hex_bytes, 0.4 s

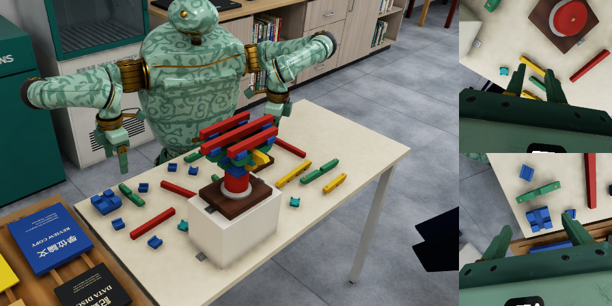R -300 692 935, 0 100 1, 62 1 -78, 86. L 156 664 1060, -1 100 0, 33 0 94, 34. Base. Camera 1642, 2 57 82, 100 -3 0

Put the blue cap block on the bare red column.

5EB819B1880880C72337D4F48B289B7FE7FD4A4B18800800800
